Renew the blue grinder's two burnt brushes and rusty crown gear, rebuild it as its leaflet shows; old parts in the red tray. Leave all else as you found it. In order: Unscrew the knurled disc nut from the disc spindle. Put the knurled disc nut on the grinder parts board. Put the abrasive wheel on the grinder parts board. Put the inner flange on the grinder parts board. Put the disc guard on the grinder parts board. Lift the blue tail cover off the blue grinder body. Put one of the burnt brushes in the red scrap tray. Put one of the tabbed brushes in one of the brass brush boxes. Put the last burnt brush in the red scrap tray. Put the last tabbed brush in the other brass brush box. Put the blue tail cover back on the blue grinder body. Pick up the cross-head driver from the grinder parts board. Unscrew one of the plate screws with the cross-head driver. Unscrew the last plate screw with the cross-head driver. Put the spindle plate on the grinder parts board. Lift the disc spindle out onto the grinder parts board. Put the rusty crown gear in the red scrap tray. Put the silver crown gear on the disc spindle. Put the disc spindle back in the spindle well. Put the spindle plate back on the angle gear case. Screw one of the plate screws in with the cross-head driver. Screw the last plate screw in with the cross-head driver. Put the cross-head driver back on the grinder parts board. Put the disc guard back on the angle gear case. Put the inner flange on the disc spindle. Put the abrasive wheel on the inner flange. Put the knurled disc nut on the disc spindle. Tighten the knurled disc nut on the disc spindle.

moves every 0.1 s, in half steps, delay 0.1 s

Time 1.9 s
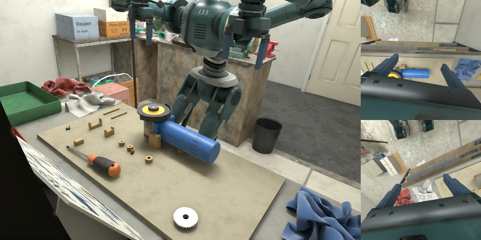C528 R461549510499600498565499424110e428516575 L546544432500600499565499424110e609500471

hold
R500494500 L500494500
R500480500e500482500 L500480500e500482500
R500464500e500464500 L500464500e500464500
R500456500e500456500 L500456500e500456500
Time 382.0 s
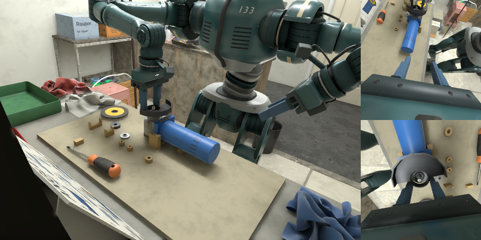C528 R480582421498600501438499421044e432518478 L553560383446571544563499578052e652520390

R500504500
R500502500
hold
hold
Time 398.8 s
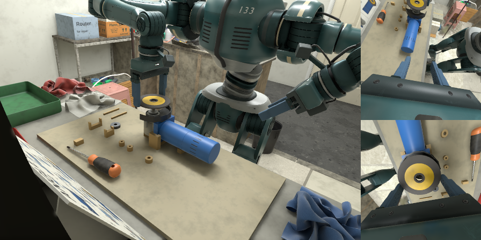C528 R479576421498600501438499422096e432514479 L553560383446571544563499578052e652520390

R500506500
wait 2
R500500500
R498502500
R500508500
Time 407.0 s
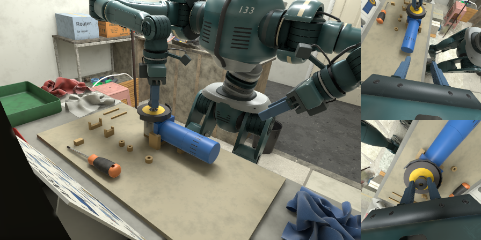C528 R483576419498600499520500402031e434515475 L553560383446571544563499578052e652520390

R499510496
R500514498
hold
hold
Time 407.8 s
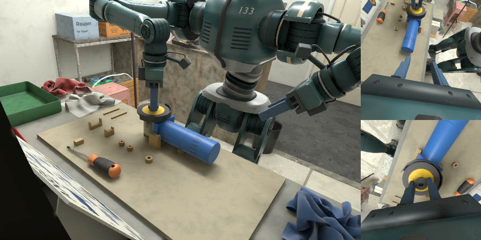C528 R483578418498600499489499401031e434515475 L553560383446571544563499578052e652521390

R500502498500604500500
R502504500500604500500
R502504500500604500500
R502504500500602500500
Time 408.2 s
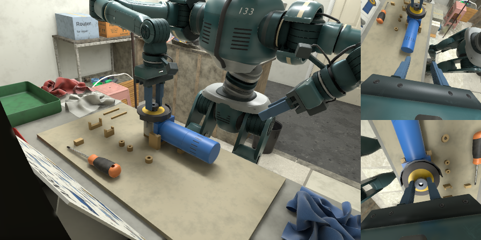C528 R482578418498600501428499430031e434515475 L553560383446571544563499578052e652521390

R502504502500602500500
R502504502500604500500
R502504502500604500500e500494500
R502504502500602500500
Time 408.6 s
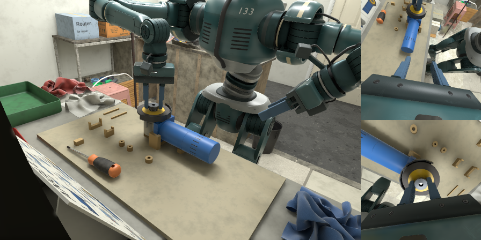C528 R482578418500600502401499511031e434515475 L553560383446571544563499578052e652521390

R504504501500602500500
R504504501500602500500
R506504501500602500500
R506504501500602500500
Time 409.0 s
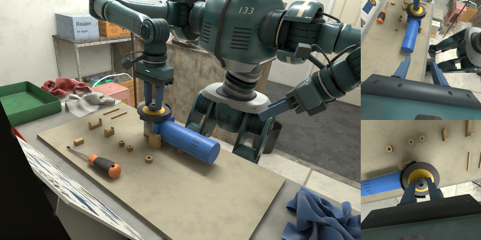C528 R482578419500600501437499578031e434514475 L553560383446571544563499578052e652521390

R506504501500602498500e502494498
R506504501500602498500
R506504501500602498500
R506504499500602498500
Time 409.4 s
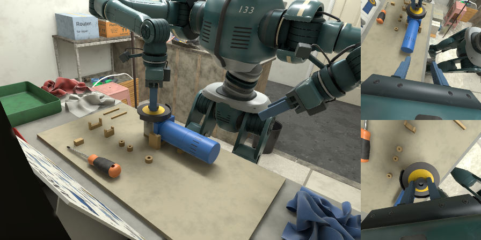C528 R482579420501600500509500600031e434513475 L553560383446571544563499578052e652520390

R506504499500596498500
R506504499500560498500
R506504497500522498500
hold
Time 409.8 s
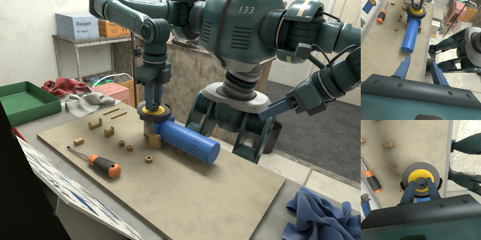C528 R483579420501600500554499584031e434513475 L553560383446571544563499578052e652520390

hold
R506506497500498498514
R506506497500498498509
hold
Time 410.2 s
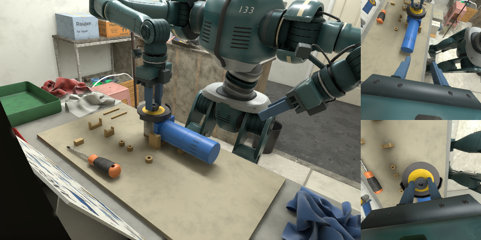C528 R483579419502600500554499584042e435514475 L553560383446571544563499578052e652520390

R500500500
hold
hold
hold
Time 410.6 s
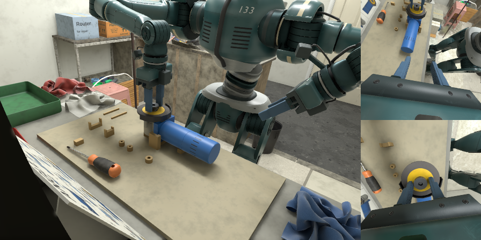C528 R483579419502600500553499585040e434514475 L553560383446571544563499578052e652520390

hold
R500500500500492500500
R500500500500454500500
R500500498500414500500e500496500
R500500500500396500500
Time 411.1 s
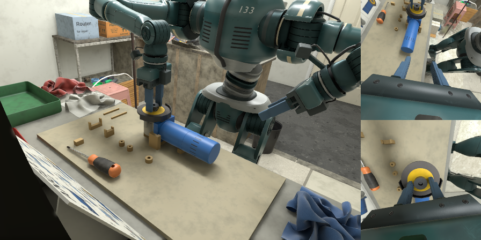C528 R483579419502600500532499595040e434514475 L553560383446571544563499578052e652520390

R500500500500392500500
R500500500500392500500
R500500500500392500500
R500500500500392500500
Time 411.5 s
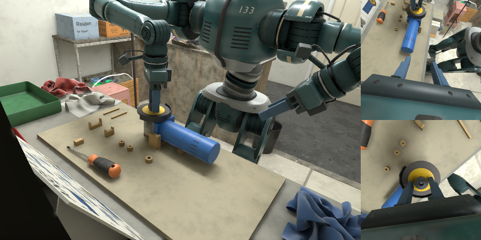C528 R483579419501600502453499588040e434515475 L553560383446571544563499578052e652520390

R500500500500392500500
R500498500500392500500e498498502
R500498500500394500500
R500500500500392500500
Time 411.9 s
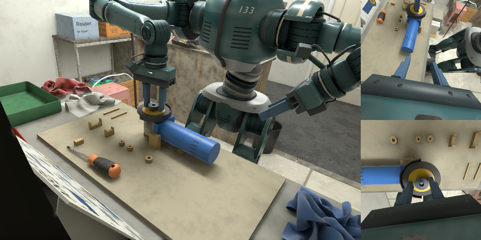C528 R482579419499600502403499526040e434515475 L553560383446571544563499578052e652520390

R502502500500392500500
R502500500500392498500
R500500500500392500500e500500500
R498500500500392500500
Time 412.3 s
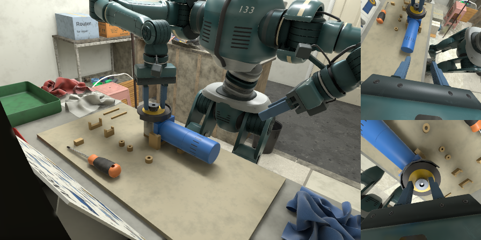C528 R483579418499600501415499447040e434516475 L553560383446571544563499578052e652520390

R500502500500392500500
R500502500500392500500
R500500500500392500500
R500500500500392500500e498496502
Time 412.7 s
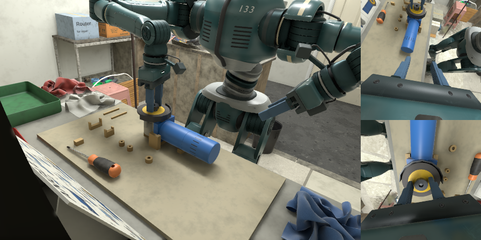C528 R483579418498600500481499402040e434517475 L553560383446571544563499578052e652520390

R500500500500394500500 Le500506502
R500500500500392500500
R500500500500392500500
R500498500500392500500
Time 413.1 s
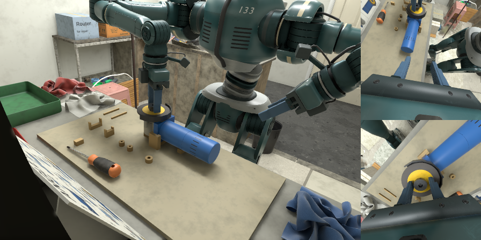C528 R484579418499600498558499419040e434517475 L553560383446571544563499578052e652520390

R500500500500392500500e502498498
R500500500500392500500
R500500500500392500500
R500500500500394502500
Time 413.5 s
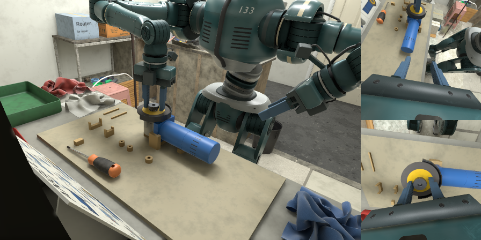C528 R484579419501600498599499487040e434517475 L553560383446571544563499578052e652520390

R500500500500400502500
R500500500500436500500
R500500500
R500500500500498500500
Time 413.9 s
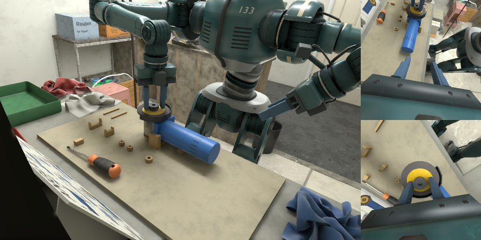C528 R484579419501600499590499544040e434518475 L553560383446571544563499578052e652520390

R500500500500500500460
hold
hold
hold
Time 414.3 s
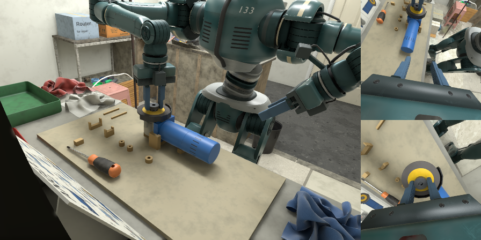C528 R483579419501600498590499544030e434518475 L553560383446571544563499578052e652520390

R502500502500508500500
R502500502500546500500e502494498
R502500500500586500500
R502500500500604500500
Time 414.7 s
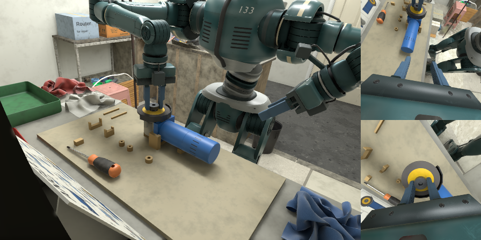C528 R483579419501600498598500522030e434517475 L553560383446571544563499578052e652520390

R504500501500610498500
R504500501500610498500e502492500
R504500501500608500500 Le500504502
R504500499500610500500
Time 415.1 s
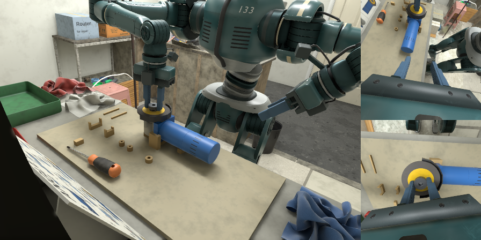C528 R483579419499600498583500445029e434516475 L553560383446571544563499578052e652521390

R504502497500610498500
R504500497500608498500
R504500497500608500500
R504500497500610500500
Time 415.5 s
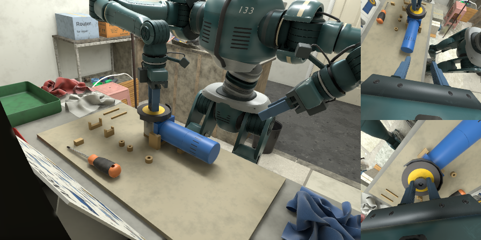C528 R483579418498600499517500401029e434515475 L553560383446571544563499578052e652520390

R504500497500610498500
R504500497498610500500
R504500497498610500500
R504500497500610498500
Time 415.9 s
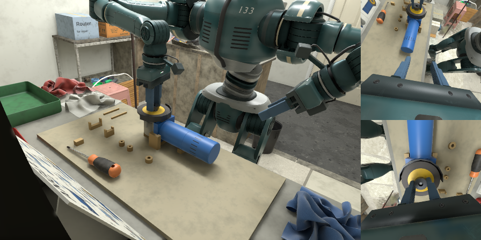C528 R482579419497600501439499421029e434516475 L553560383446571544563499578052e652520390

R504500497500610498500
R504500497498608500500e500496500
R504500497498608500500
R503500495500610500500
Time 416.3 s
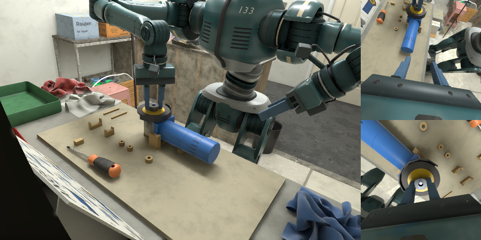C528 R482579419499600502401499490029e434516475 L553560383446571544563499578052e652520390

R503500495500610500500e502492498
R503500495498608500500
R504500497498608500500
R504500497498610500500
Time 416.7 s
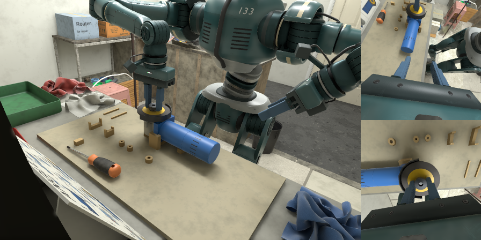C528 R482579419501600502424499565029e434515475 L553560383446571544563499578052e652521390

R504500497500610500500
R504500497500610500500
R504500497500610500500
R504500497500608500500
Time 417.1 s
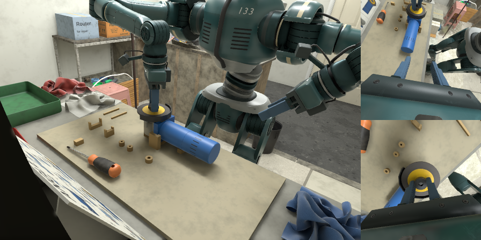C528 R483579420502600501497499600029e434515475 L553560383446571544563499578052e652521390

R504500499500602500500e502492498
R504500499500564500500
R504500499500524500500
hold
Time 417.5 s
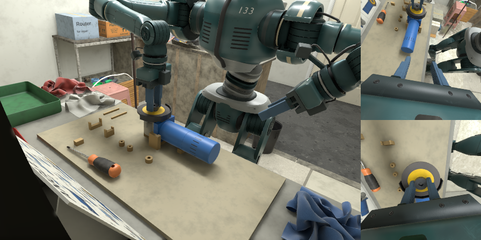C528 R483580419502600500552499585029e434514475 L553560383446571544563499578052e652521390

hold
R504500499500500500515
R504500499500500500511
hold
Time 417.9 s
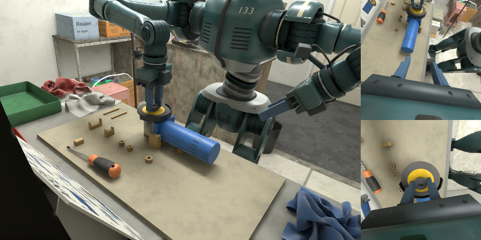C528 R484580419502600499553499585040e435514475 L553560383446571544563499578052e652521390

hold
R500500500500492500500
R500500500500454500500
R500500500500414500500
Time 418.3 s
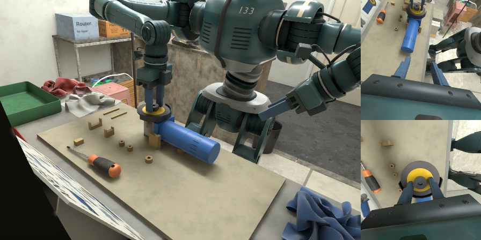C528 R484580419502600500547499588040e434514475 L553560383446571544563499578052e652521390

R498500500500396500500
R498500500500394500500
R500500500500392500500
R500500500500392500500e500496500
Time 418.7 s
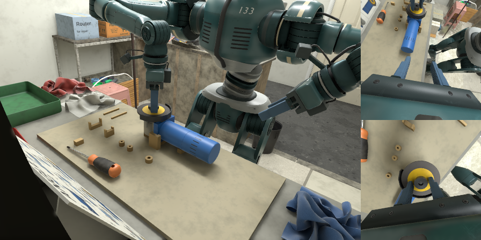C528 R483579419502600501472499596040e434515475 L553560383446571544563499578052e652521390

R500500500500392500500
R500500500500392500500
R500502500500394500500
R500500500500394500500
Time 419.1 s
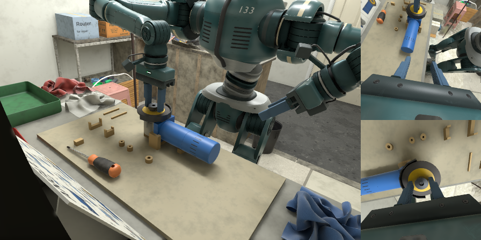C528 R483580419500600502411499545040e434515475 L553560383446571544563499578052e652520390

R500500500500392500500
R500500500500392500500
R500500498500392500500e500496500
R500500498500392500500
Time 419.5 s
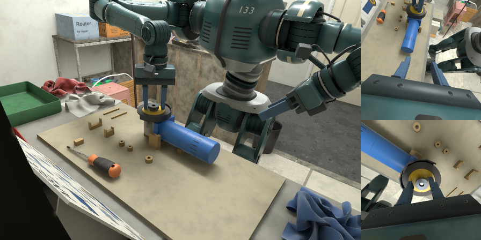C528 R483580419499600502406499466040e434516475 L553560383446571544563499578052e652520390

R500500500500392500500
R500500500500392500500
R500500500500392500500
R500500500500392500500
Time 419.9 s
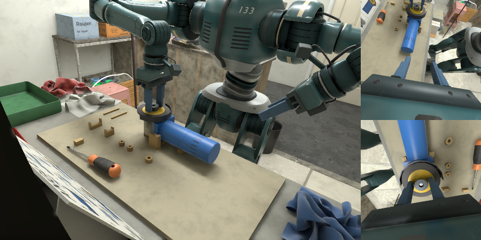C528 R483580418498600500461499408040e434516475 L553560383446571544563499578052e652520390

R500500500500392500500
R500500500500392500500e500498500
R500500500500392500500
R500500500500392500500
